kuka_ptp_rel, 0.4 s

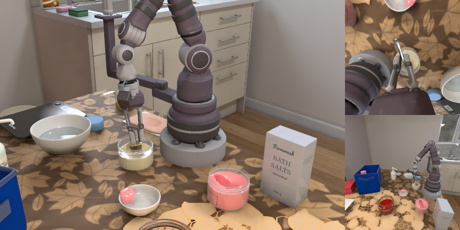R joints 30 13 12 138 -5 34 103, 162 -27 91, -4 14 -99, 88 -47 -10, 6. Camera 645 576 492, -64 -65 -41, -71 70 1

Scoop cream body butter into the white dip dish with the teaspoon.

PTP_REL {A1 -1.92, A2 -6.33, A3 2.59, A4 -5.69, A5 -4.65, A6 11.33, A7 5.28}
GRIP(0.0)
